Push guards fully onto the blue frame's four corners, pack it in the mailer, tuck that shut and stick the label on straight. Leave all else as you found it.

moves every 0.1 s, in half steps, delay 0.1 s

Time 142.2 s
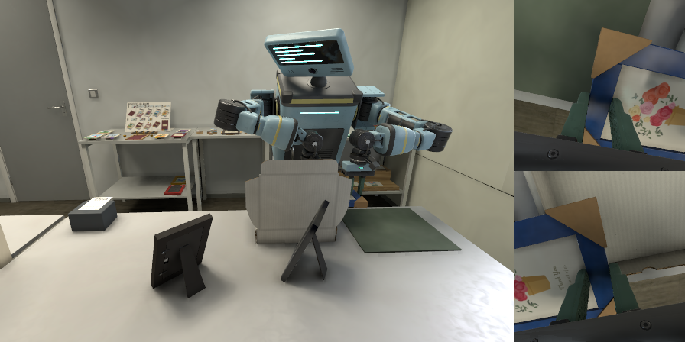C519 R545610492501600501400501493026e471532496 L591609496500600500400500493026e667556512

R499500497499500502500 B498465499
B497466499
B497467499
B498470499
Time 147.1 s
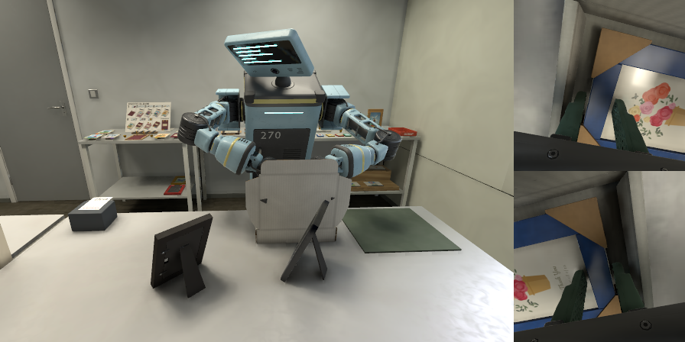C519 R510630473500600501400500495033e442544495 L555629476500600499400500495033e624563510

R500450500500498500500 L500450500500502500500
R497436498500492500500 L503436499500508500500
R492432498500480500500 L507430495500522500500
R487430495500466500500e480456507 L513430494500536500500
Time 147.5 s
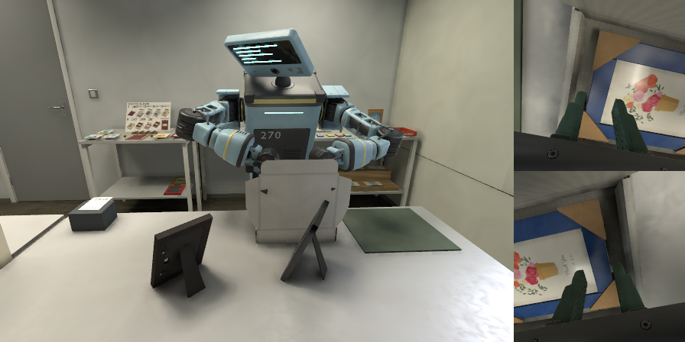C519 R509618472500600500400500491033e439538496 L556618475500600499400500499033e626557509

R480430491500448500500e479456509 L520430493501552498500
R477430489500434500500e475460511 L524432491501566498500
R474430489501428498500e471466513 L528432488501572498500
R472430488500426500500e474470513 L528432488500574500500
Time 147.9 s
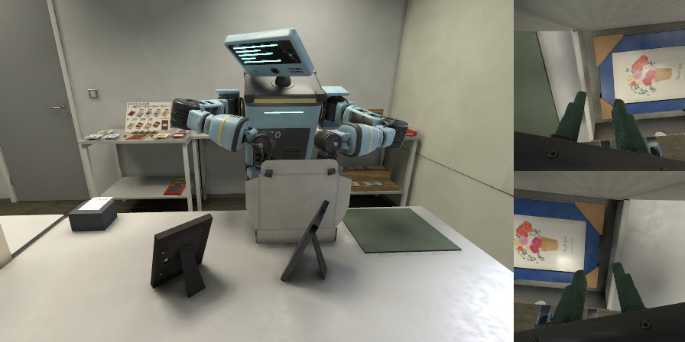C519 R505603471500600500413500451033e434529498 L560602474500600499409500541033e630548509

R472430488500424500500e479468513 L528432488500574500500
R475430488500424500500 L528430488501576498500
R475428488498426499500 L528428488499576497500
R473434487500426500500 L528436488501574498500
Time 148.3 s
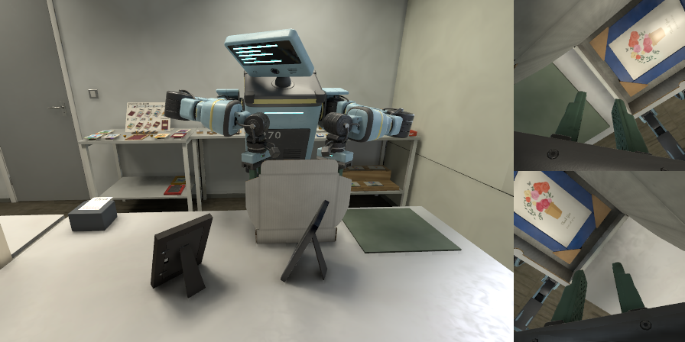C519 R499587468500600500452500412033e429523501 L566587471500600500444500583033e634540510

R475434479500430500500 L527436481500570500500
R481442468500440500500e500478504 L524442470500560500500e500466500
R489458447500460500500e516482496 L518458446499540497500e481470489
R495472428500478500500e531492486 L512472428499522497500e464478479
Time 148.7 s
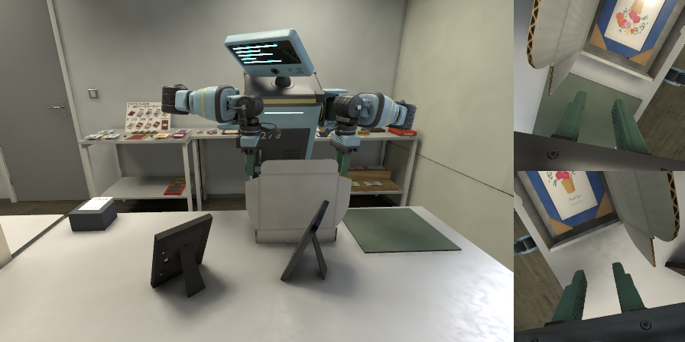C519 R494573463500600500498500400033e429519502 L572574466499600500489500599033e633533510

R501486431500490500500e538500483 L506486430500510500500e464488482
R503492446e531500486 L503492446
R502498473 L502496473
L500500493
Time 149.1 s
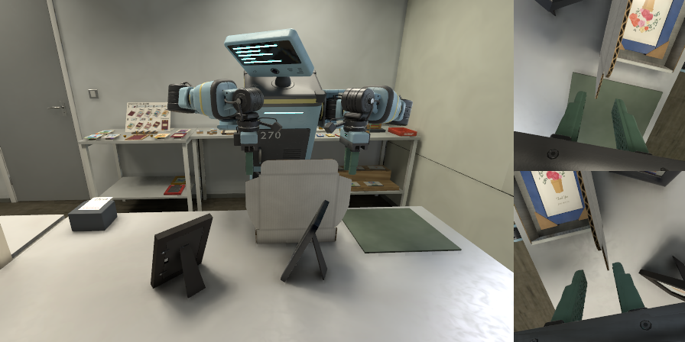C519 R494570450500600501504501400033e435519499 L573571453500600501496499600033e627532507

hold
R500500500
R498502499500500500495 L500502500500500500495
R498510496 L498508503
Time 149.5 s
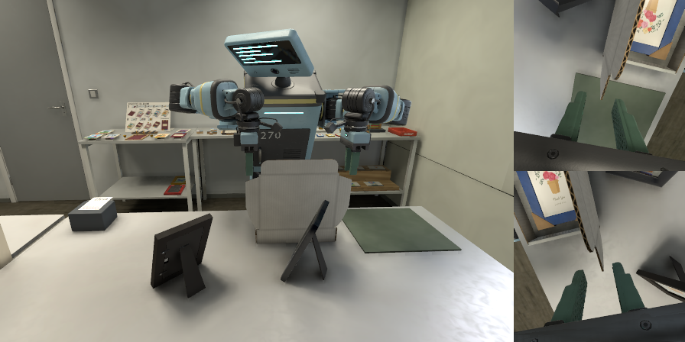C519 R494571450500600500504500400033e435519499 L573571453500600500496500600032e627532507

R497522498500500500495 L496518507503500499500
R497536498 L498534508
R497544498 L497542505
R498538499 L499538502
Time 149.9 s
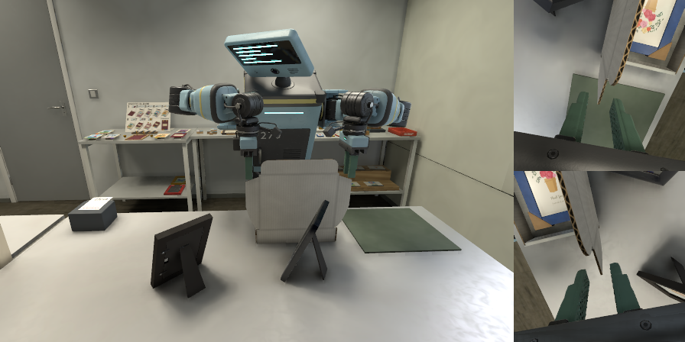C519 R493576449500600500504500400027e434523499 L572576454500600501496499600028e627535507

R500526500500502500495 L500526500500502500495
R500512500 L501514503
R500506500500500500495 L501506503500500500495
L500500500
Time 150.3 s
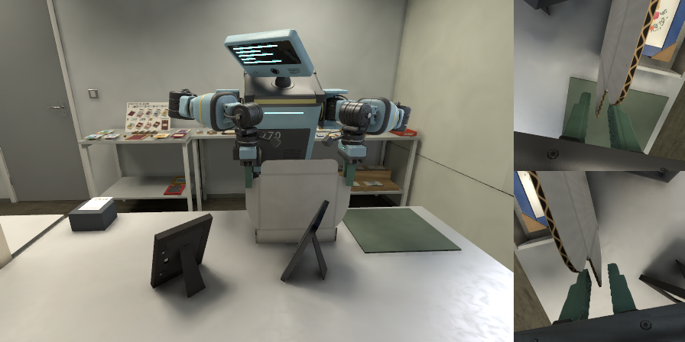C519 R493581449500600500504500400017e434524499 L572581454500600501497499600019e628537507

R500500500500500500495 L500500500500500500495
hold
R500498500500500500497 L500498500500500500496
hold
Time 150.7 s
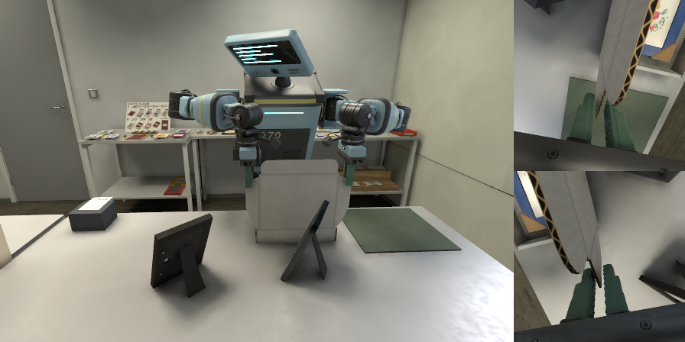C519 R493581449500600500504500400008e434524499 L572581454500600501496499600010e628537507

R500500500500500500497 L500500500500500500497
hold
R500502500500500500497 L500500500500500500497
hold
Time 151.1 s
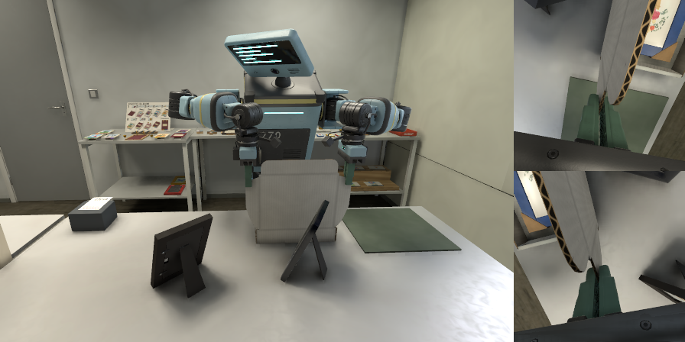C519 R493581449500600500504500400002e434524499 L572581454500600501496499600003e628537507

R501502503500506500500 L499500502500494500500
R500502507500524500505 L499500506500476500500
R502502513500546500500e496492502 L497500512500454500500
R505502519500568500500e495486504 L494500518500434500505
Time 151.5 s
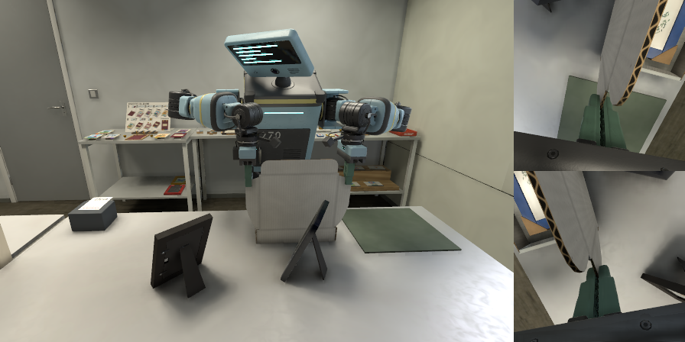C519 R493581450500600500492500400002e433524499 L572581455500600501484499599002e628537507

R509502521502582501500e495490504 L490500522500420500500
R513502521502586501500e500492500 L485500521502414501500e503496502
R516502521502588501500e504488500 L483500518502412501500
R518502517502588501500 L479500516500412500500
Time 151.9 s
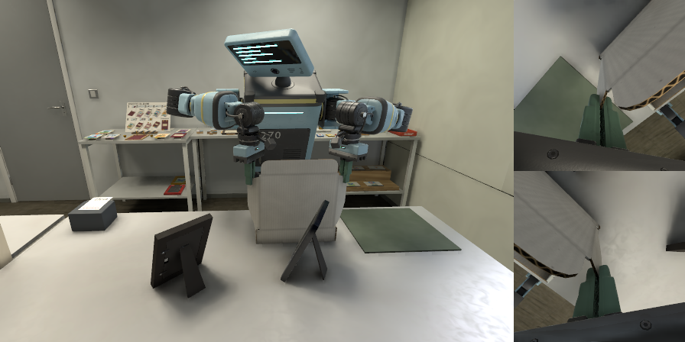C519 R495581454500600499438499422002e433521500 L570581460500600501432499573002e629537508

R520502514502588501500 L477500512500412500500
R522502510500588500500 L474500508500414500500
R522502506500588500500e517488494 L475500504500414500500
R522502501500588500500 L472500500502412501500e482496492
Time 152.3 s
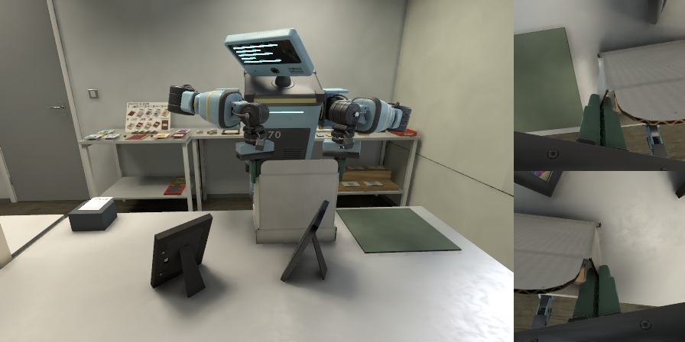C519 R499581457500600499403500476002e436519499 L565581462501600501401500516002e627538507

R522502499500584500500 L474500497502416501500
R519502495500572500500 L480500495500430500500
R514502496500552500500 L486502496500450500500
R501502498500512500500 L498500499500494500500
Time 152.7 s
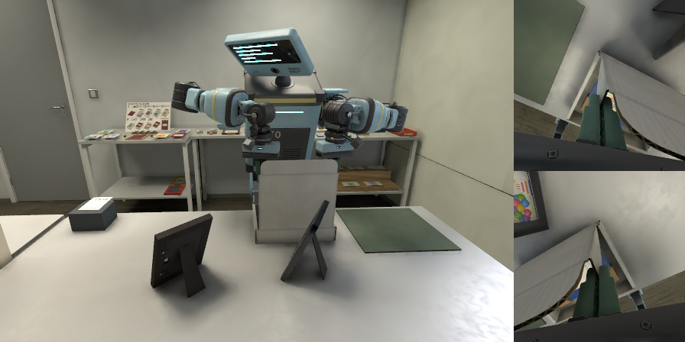C519 R504581457500600500405500532002e440517498 L561581462500600501408501461002e623537505

R490502501500472500500 L510500503500538500510
R483502502500446500500 L519500504500570500505
R480502502500432500500 L523500504500584500518e519496507
R479502500500428500500e483506506 L523500500501584503500e519494507
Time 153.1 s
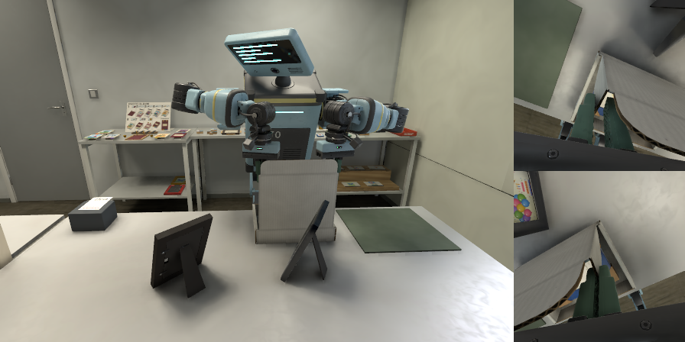C519 R502581457500600500400500510002e437519499 L563581462500600501400501493005e626537506

R479502497500426500500e486500504 L521496496502578501500
R481502493501426498500 L517482494500562500500
R482502492501428498500 L512468495500546500500
R484502491500438500500 L505448496500524500500
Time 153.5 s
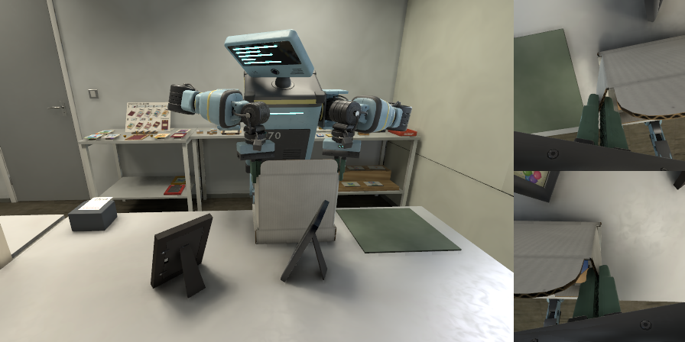C519 R498581457500600500410500457002e434521500 L567578461500600501410499544008e629535507

R490502494500456500500 L494432494500508500500
R495502497500476500500 L476418490e470442492
R498502499500490500500 L462418485498506503500e463430492
L454438483494522510500
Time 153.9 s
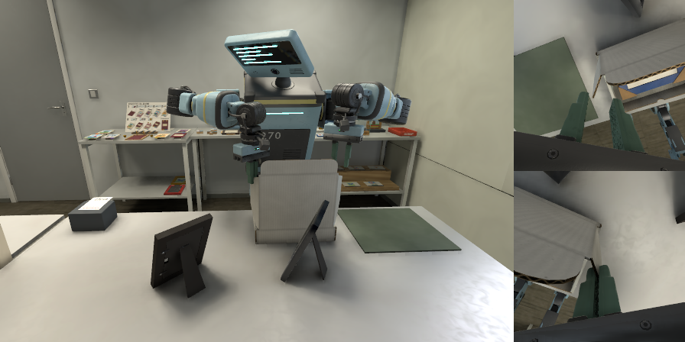C519 R496581455500600500424500435002e433521500 L564562460499600501414499551027e623524506

L454464483490538517500
L456486484486550524500
L456494484483558529500
L457498487482560531500
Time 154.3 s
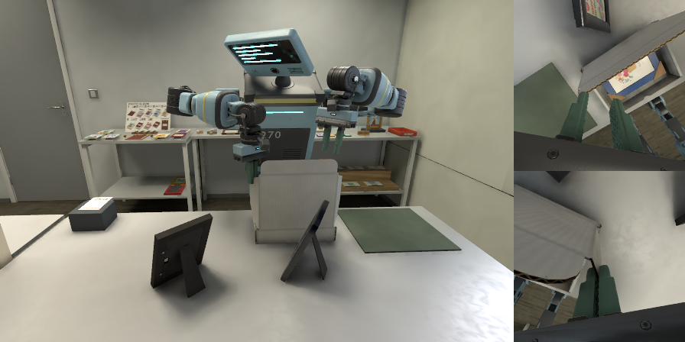C519 R496581455500600500425500434002e433521500 L555555457484599495434493575027e622526505

L456498488480560530500
L456498488481560528500
L459496488484558528500
L468498491487548522500
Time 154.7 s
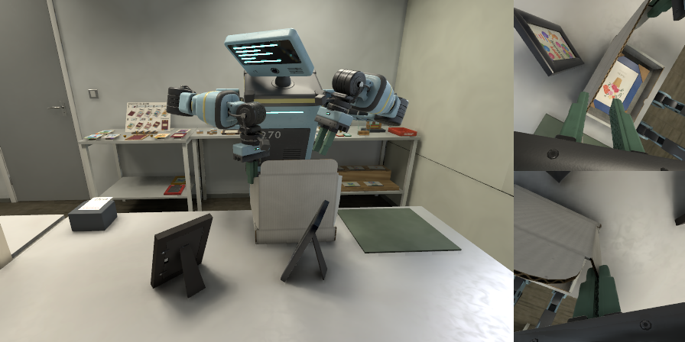C519 R496581455500600500425500434002e433521500 L545555454460591495476494597027e621533504

L480498495490532517500
L489500498495516509500
hold
L500500500500500500500
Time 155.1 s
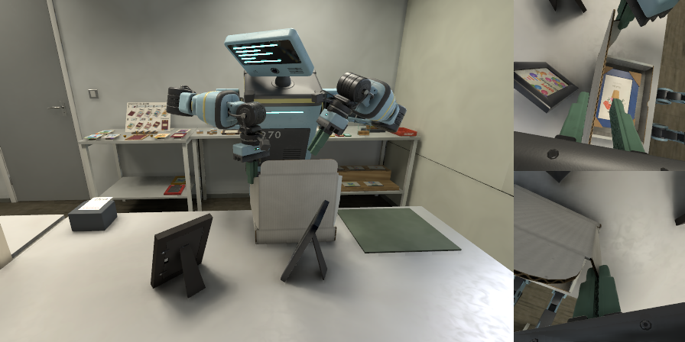C519 R496581455500600500425500434002e433521500 L541554453450587499497499600027e620536504

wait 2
L500502500
L500510500
L500520500
L500534500
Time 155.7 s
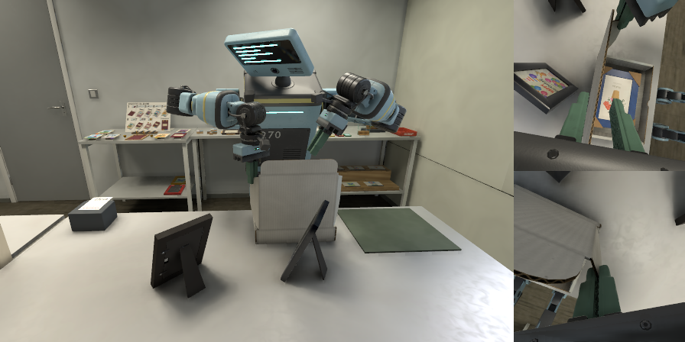C519 R496581455500600500425500434002e433521500 L541556453450587499496499600027e621537504

L500542500
L500536500
L500526500500500500495
L500512500
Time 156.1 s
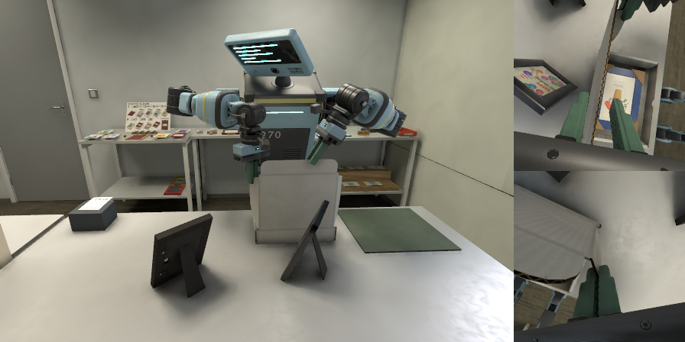C519 R496581455500600500425500434002e433521500 L541563453450587499496499600027e622541505

L500504500500500500495
hold
L501500498500500500495
hold
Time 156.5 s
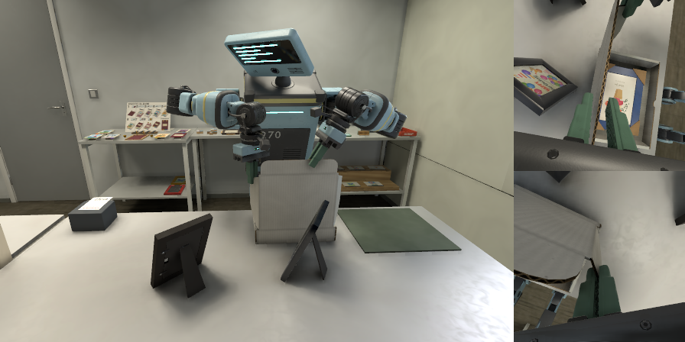C519 R496581455500600500425500434002e433521500 L541564453450587499496499600012e622542505

L500500500500500500496
hold
L500500500500500500497
hold
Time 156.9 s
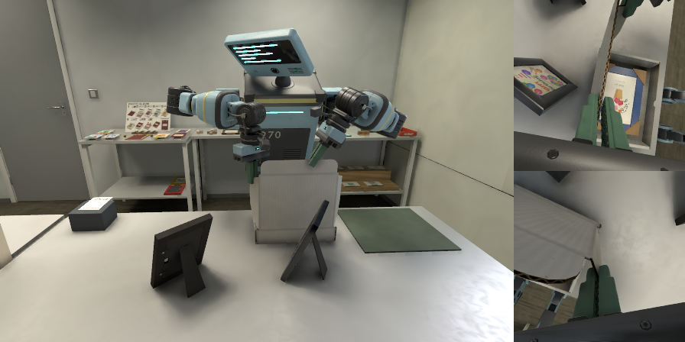C519 R496581456500600500425500434002e433521500 L541564453450587499496499600003e622542505

L499500502497502501500
L499502506482502499500
L498502511463502500500
L498506515444502497500
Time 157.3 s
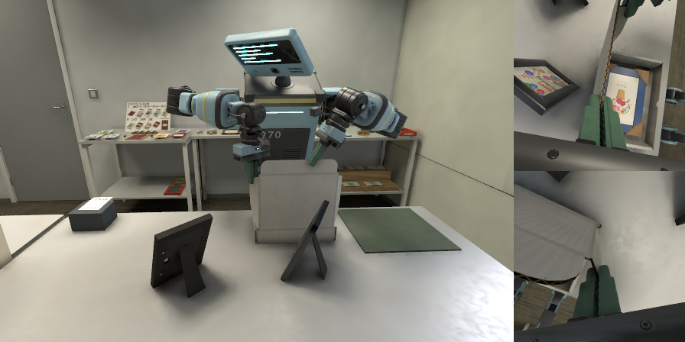C519 R496581456500600500425500434002e433521500 L541565453451586490495509600003e626543507

L498508520430502497500
L498510520428504497500e558522536
R501500498 L498512520431504499500e550516534
L497514517434504499500e539526529
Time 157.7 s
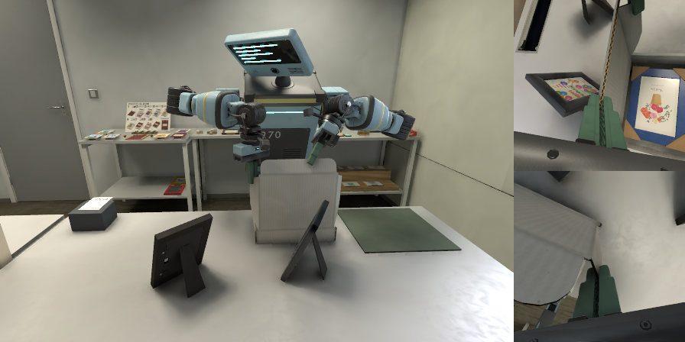C519 R496581456500600499425500434002e433521500 L541566457453572449496556583003e638546514

L496514514439504497500
L497514512442504496500
L497516510441504498500e507580532
L495516509441502498500e500596539
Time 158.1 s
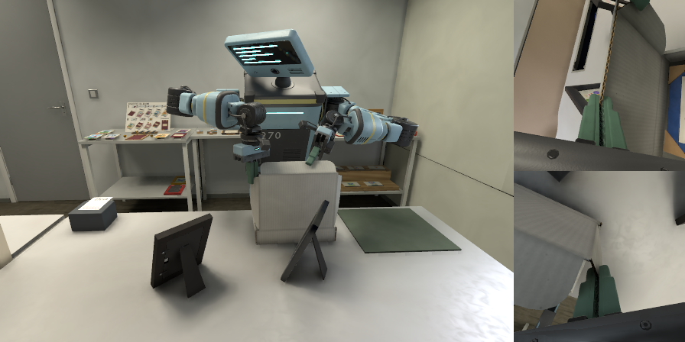C519 R496581456500600499425499434002e433522500 L541568459453542422498587549003e642559520

L496516507441500498500
L498514503444500497500
L498514503445502498500
L499514502445502498500
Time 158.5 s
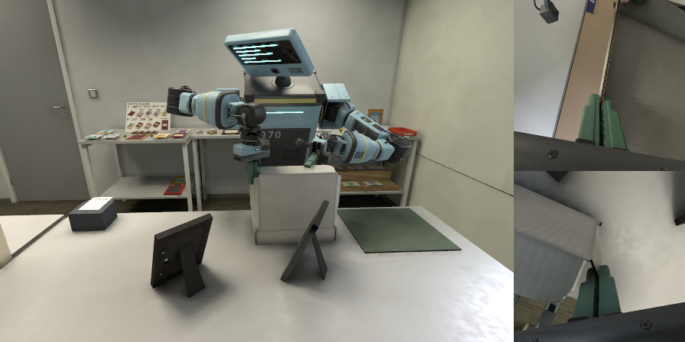C519 R496581455500600499425499434002e433521500 L541571460454507412500600509003e641576529

L498512499447500499500e487562539
L498512499449500500500e483554534
L499512497452500500500e479548527
L498514496453500498500e477538519
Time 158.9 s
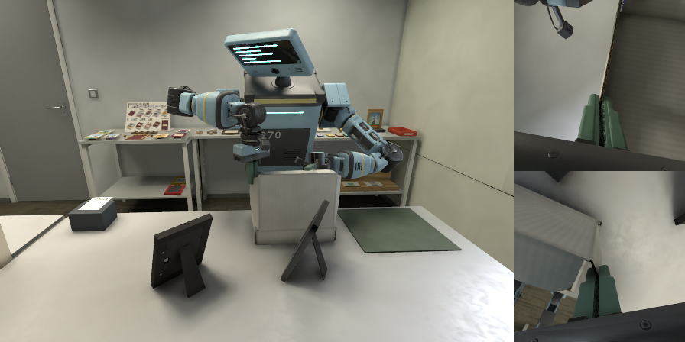C519 R496581455499600500425499434002e433521500 L541574460453475415501596471003e638588536

L498510496466500499500e481524510
L497500501500500500500e494512510
L498490503529500503504e508502507
L498484503542502503500e515482490
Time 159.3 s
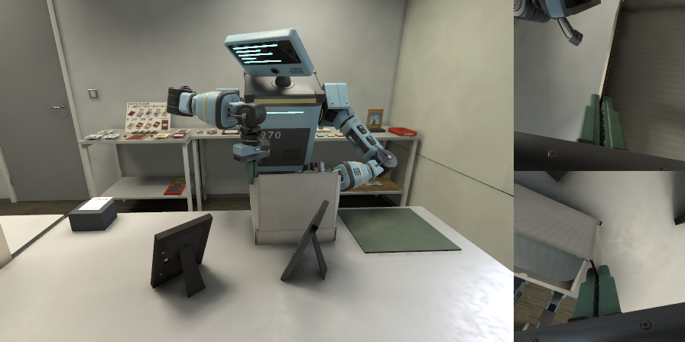C519 R496581455499600500425499434002e433521500 L541575459454466418502592460003e637591539

L499484502545502503500e520456470
L500488500546500501500e518444462
L500490500546500501524e514442460
L501490498550500501500e511430453
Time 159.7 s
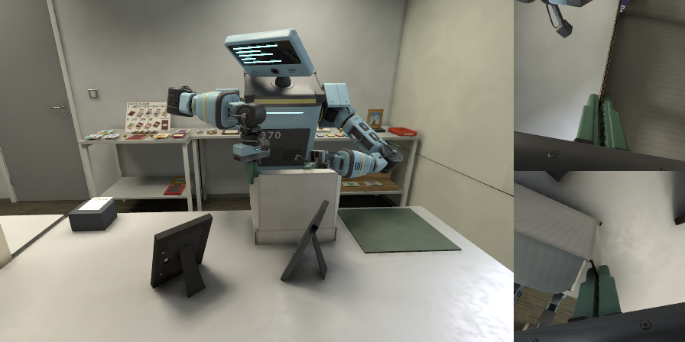C519 R496581455499600500425499434002e433521500 L541572460453494412500600493012e641580531

L502488497555500502500e508422451
L502488497557500501500
L501490498557500501500
R500500500500500500513 L500488500553500501500
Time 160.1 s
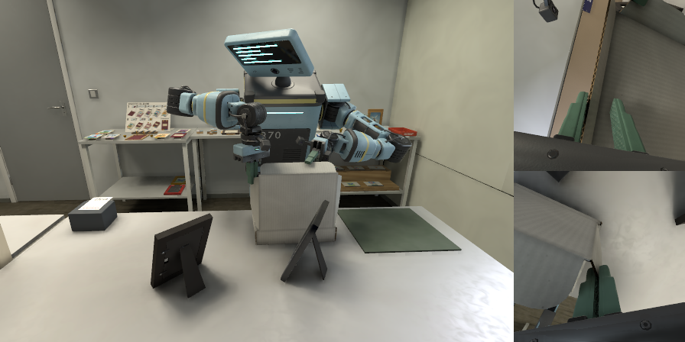C519 R496581456499600500425499434002e433521500 L541569459453528416498595532029e642564522

L499486509535500499500
R500498500501500498519 L500484521
R500486500 L499476530
R500472500 L501462531500500500503
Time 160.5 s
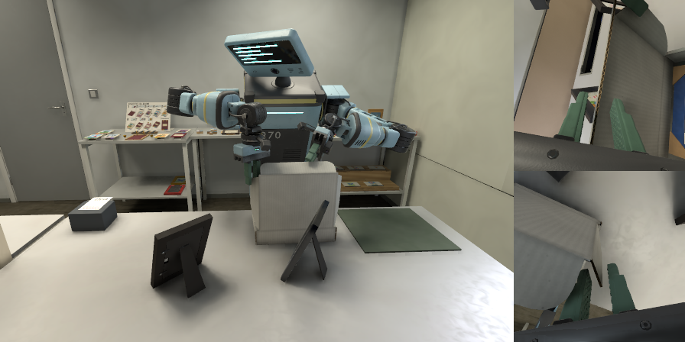C519 R496581456500600500425500434022e433521500 L541566462453545424498586551029e641558519

R500460500 L502452513504494505500
R500454500 L508452491509488508504
R501454498500502500500e501474505 L517470480523474516500e494486490
R499460497499506497505e501476505 L526492478534460525504e480490483
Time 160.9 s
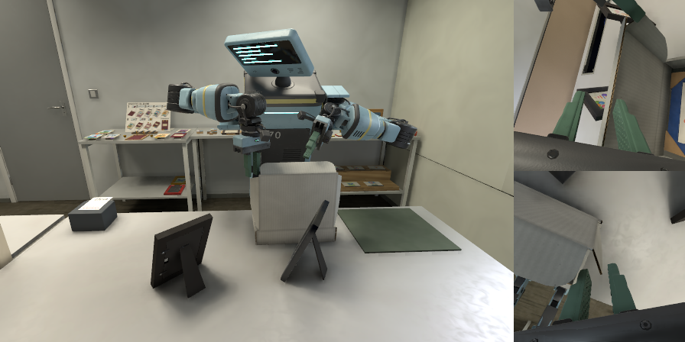C519 R496572456500600500425500434022e433517501 L542556464456547423491583555036e640553517

R502466497500512496500 L530506480541452529500e477496480
R500474496503518495505 L532510484543448530505
R502474492502524492500 L532504484542448531500
R502486492502528489507 L532508484545448531505
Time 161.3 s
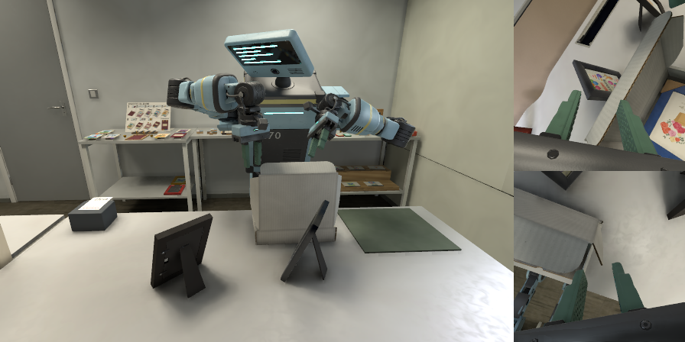C519 R496565455504600501418503443032e433514501 L549557460471562427452557567045e635553513

R503492490504534486500 L530510485543450530500
R503494490504538486508 L529508487541450529504
R503498488502540485500e484500507 L530508488543448530500
R504498489503540483507 L529506487542448531505
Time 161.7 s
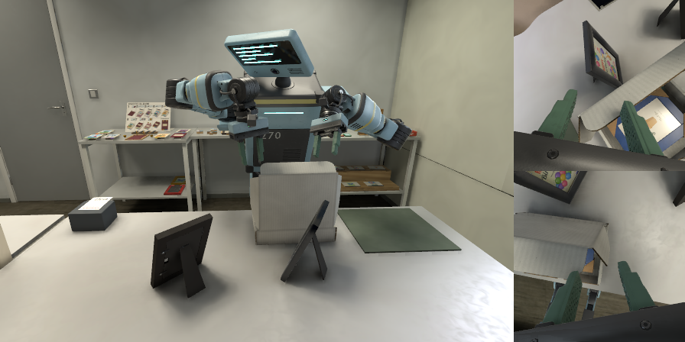C519 R497563453514599500407513466047e430515503 L555559457481578441419522555054e630554510

R504498489503542483500 L528508488542448531500
R503500488505542484507 L525510489542450531504e500486496
R504496486504540486500 L525506489542450531500e508478498
R503496488502540485507 L528504488542448531505e511476502
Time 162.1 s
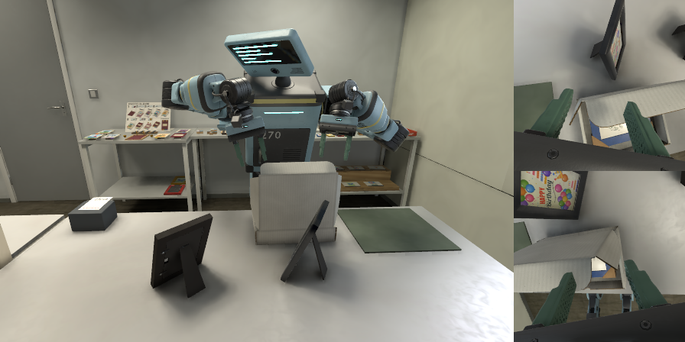C519 R497563450526597497403526497061e427517504 L561560455480590461403487521063e629552510

R503496488502538485500 L525504489542450531500e508484502
R503498488504536486500 L523502488542450531500
R501500491503526490500 L517504491534460525500
R501498494501516494500 L513502494525470517500
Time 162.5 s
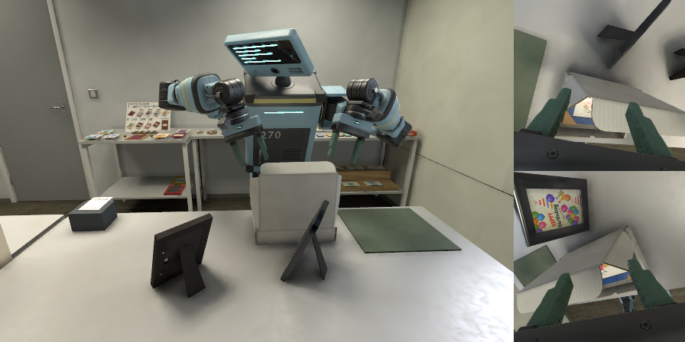C519 R498562447534594490409535524068e423517506 L566561453469593481409465477068e630551510

R501500498500508496500 L506500497513484510500
R500500500499502497503 L503500499505494503503
R500500500500500500500 L500500500500500500500
R500500500
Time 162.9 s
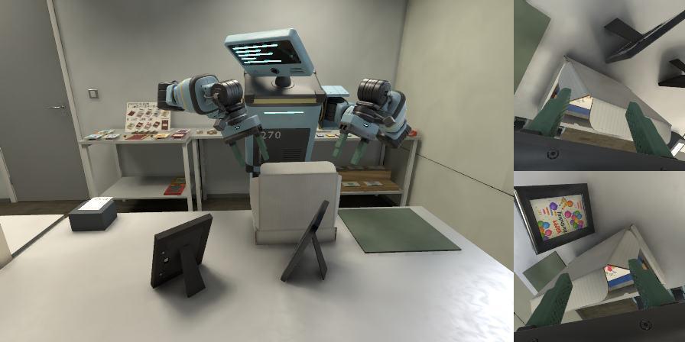C519 R498562447536593489412538528071e423518506 L567561452465593486414463464071e630551510

hold
hold
R500516500 L499516502
R499536502 L499536502
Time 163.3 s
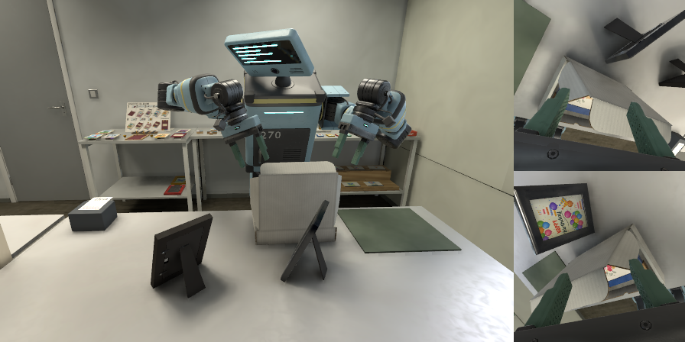C519 R498563447536593489412537528071e423518506 L567562453465593486414462465071e630552510

R501558503 L498558503
R502568504500498500500e494526499 L498570508500498500500
R504566516e489522503 L495566520
R506552534e484514507 L492552534
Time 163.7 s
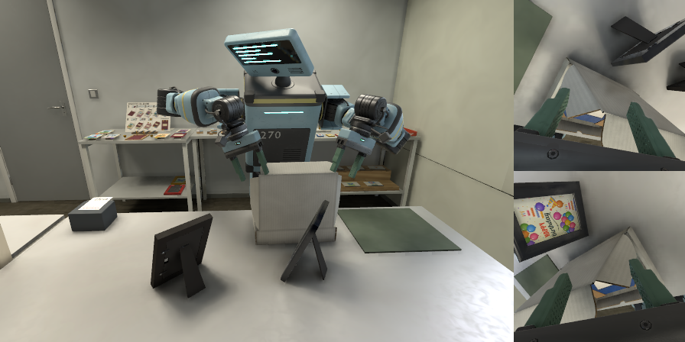C519 R499576448536593489411537528071e421523505 L567576454466593486414463464071e632560514

R508540553 L485538554
R513526565 L481528565
R517524566 L475524564e516518521
R520530560 L471530557
